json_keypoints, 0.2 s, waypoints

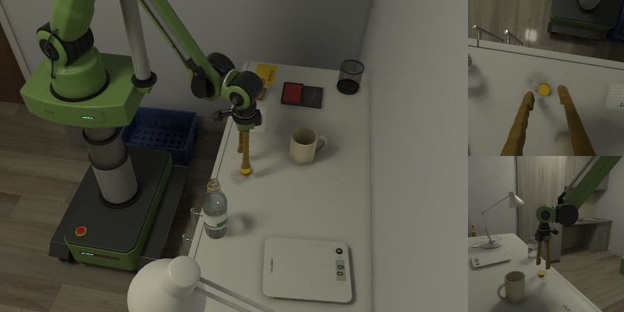R 265 612 68, 0 0 -100, -94 -35 0, 50. Camera 1168 759 1078, -66 -13 -74, -19 98 0
{"arm": {"points": [265.0, 612.3, 187.5, 297.9, 624.6, 67.6, 232.2, 600.1, 67.5]}}

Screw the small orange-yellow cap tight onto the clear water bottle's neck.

{"arm": {"points": [262.4, 615.2, 184.9, 295.0, 628.7, 65.0, 229.9, 602.6, 64.9]}}
